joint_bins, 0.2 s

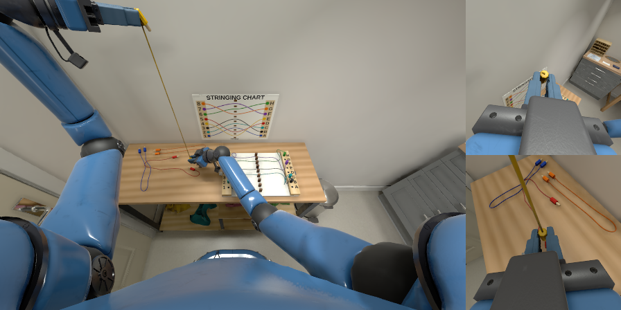R joints -30 28 70 39 -57 -50, 594 215 915, 28 77 -58, 94 -34 0, 15. L joints 27 68 107 80 -101 -6, 578 227 1505, 57 -80 -21, -82 -58 0, 14. Torso joints 679. Base. Camera 105 -1 1597, 60 -1 -80, -1 -100 0

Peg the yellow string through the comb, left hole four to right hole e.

129 125 137 125 125 133 0 128 125 131 128 128 128 0 128 128 128 128
